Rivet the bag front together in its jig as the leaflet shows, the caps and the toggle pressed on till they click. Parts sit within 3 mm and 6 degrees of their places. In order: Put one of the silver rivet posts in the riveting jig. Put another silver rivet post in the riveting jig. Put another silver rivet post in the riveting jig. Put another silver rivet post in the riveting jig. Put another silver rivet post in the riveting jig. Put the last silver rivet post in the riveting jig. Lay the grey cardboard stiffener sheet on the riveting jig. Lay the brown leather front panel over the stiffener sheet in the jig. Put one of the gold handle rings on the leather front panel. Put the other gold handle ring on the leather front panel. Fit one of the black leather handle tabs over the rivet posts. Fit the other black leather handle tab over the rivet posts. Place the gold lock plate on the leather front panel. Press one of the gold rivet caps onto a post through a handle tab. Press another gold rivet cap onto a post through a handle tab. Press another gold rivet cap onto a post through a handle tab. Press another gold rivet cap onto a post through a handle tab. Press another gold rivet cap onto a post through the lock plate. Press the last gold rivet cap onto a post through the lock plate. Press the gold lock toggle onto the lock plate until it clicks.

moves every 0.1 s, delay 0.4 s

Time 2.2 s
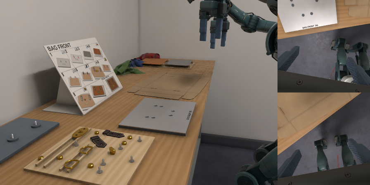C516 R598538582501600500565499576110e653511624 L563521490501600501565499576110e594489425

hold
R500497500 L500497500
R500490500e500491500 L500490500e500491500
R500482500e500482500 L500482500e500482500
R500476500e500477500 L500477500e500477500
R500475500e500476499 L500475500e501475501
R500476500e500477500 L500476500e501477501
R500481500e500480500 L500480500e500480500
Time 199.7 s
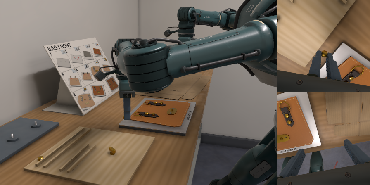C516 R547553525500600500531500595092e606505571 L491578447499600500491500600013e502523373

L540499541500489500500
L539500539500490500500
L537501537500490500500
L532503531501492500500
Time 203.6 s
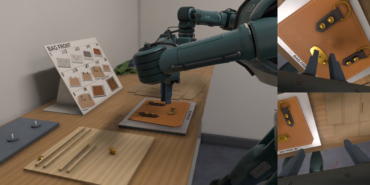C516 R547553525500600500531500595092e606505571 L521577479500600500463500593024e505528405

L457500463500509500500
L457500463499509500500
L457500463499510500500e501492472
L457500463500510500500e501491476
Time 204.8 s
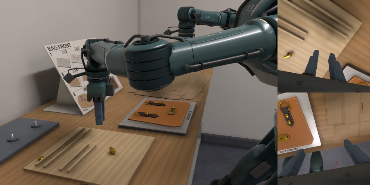C516 R547553525500600500531500595092e606505571 L466577433500600501506499600024e503521367

L463501468500509501500
L468503473500508501500
L473507478500506501500
L483512487499504500500
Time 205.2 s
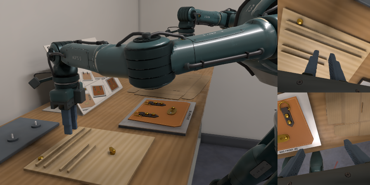C516 R547553525500600500531500595092e606505571 L448577417501600500519500598024e503519366

L493514495499502500500
L498510499
hold
hold
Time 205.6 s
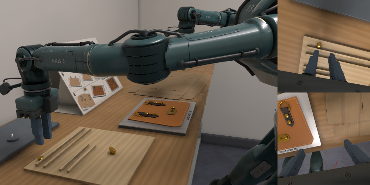C516 R547553525500600500531500595092e606505571 L433579405500600501530499595024e501519373

L500500501
L500501501
L500507500
L501513499
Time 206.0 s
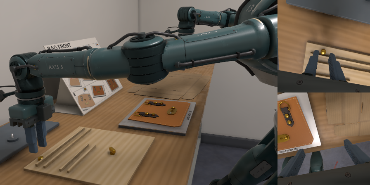C516 R547553525500600500531500595092e606505571 L431583403500600500532500595024e501520376

L501515500
L500513500
L500509500
L500507500
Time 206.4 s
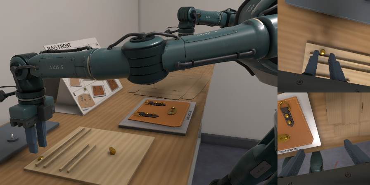C516 R547553525500600500531500595092e606505571 L431584404500600500532500595024e501520377

hold
hold
hold
L500500500500500500476
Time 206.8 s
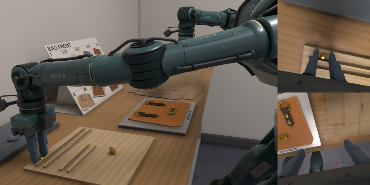C516 R547553525500600500531500595092e606505571 L432589403500600500532500595024e501523378

hold
hold
hold
hold
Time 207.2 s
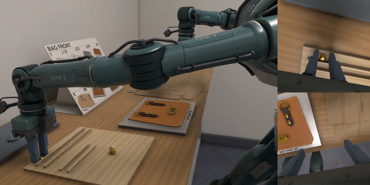C516 R547553525500600500531500595092e606505571 L432590404500600500532500595024e502523379

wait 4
L500492500
L501484501e499488491
L505474504500498501500e498487483
L512471509500496500500e502489478
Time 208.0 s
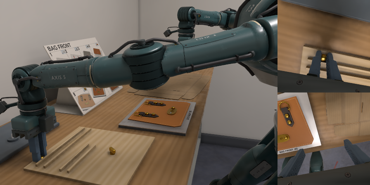C516 R547553525500600500531500595092e606505571 L432590404500600500532500595013e502523379

L525479520500493500500e503492475
L538490530500490500500e505498475
L545498534500489500500e505502480
L545500535501489499500
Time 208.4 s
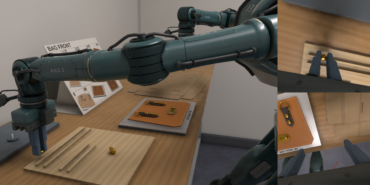C516 R547554525500600500531500595092e606505571 L433584404500600500531500595013e501520375

L546501535501489499500
L545500535500489499500
L545500536500489500500
L545501536500490500500
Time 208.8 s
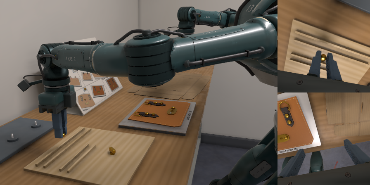C516 R547553525500600500531500595092e606505571 L447578415499600500519501598013e503518365

L545501536500490500500
L545500536500489500500e497504517
L545500536501489499500e497504519
L545500535501489499500e497505523
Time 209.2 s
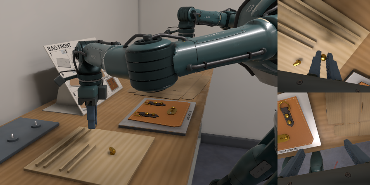C516 R547553525500600500531500595092e606505571 L466578430499600500503500600013e504521364

L546501535500489500500e498508527
L545500535500489500500e499508531
L546500536500489500500e500506534
L544500534500490500500
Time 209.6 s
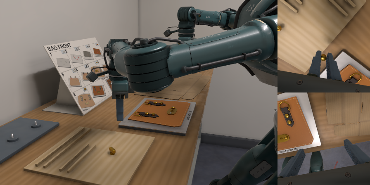C516 R547553525500600500531500595092e606505571 L486578445499600500487500599013e502523371

L544500534501490500500
L542500533501490500500
L535502528500492500500
L528506522500493499500
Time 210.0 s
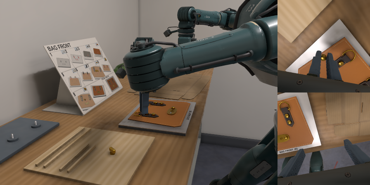C516 R547553525500600500531500595092e606505571 L505578459500600500472500596013e502526384

L518511514
L509513506501498500500
L503509502
hold
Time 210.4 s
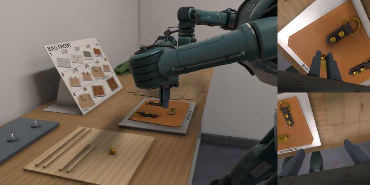C516 R547553525500600500531500595092e606505571 L523578472500600500459500591013e504529399

hold
hold
L499503500
L498506500
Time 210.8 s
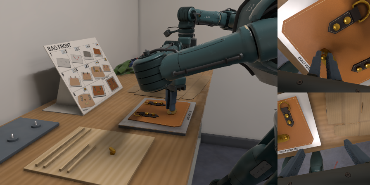C516 R547553525500600500531500595092e606505571 L528583476500600501455499589013e506532404

L499507500
L500506500
L500506501
L500506501
L500504500
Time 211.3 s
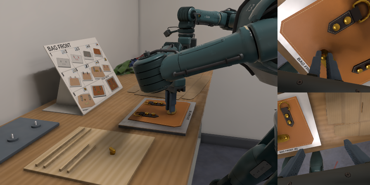C516 R547553525500600500531500595092e606505571 L527584476500600501455499589013e507533403

L500504500e499498501
hold
hold
L500502500
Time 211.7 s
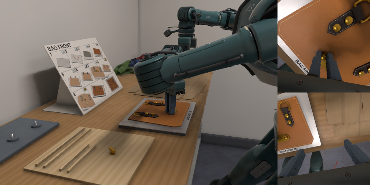C516 R547553525500600500531500595092e606505571 L527586476500600501455500589013e507534403

L500501500499500500515
L500500500499500500506
hold
hold
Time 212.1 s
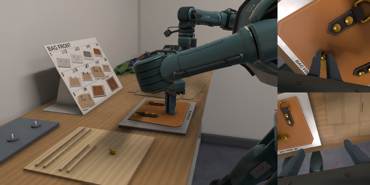C516 R547553525500600500531500595092e606505571 L527586476500600501455500589013e507533403

L500499500
L500494500
L499486499
L496480494501504500500
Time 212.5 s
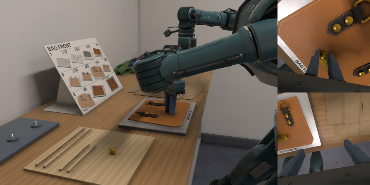C516 R547553525500600500531500595092e606505571 L527586476500600500455500589019e507533404

L491478487501509500503
L484485479500514500500
L480494473499517500500
L478499470499518500500
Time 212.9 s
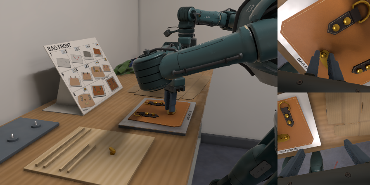C516 R547553525500600500531500595092e606505571 L527582476500600500456500590019e506531404

L478500470500518500500
L478500470500519500500
L479500470499519500500
L479500470499519500500e500492468
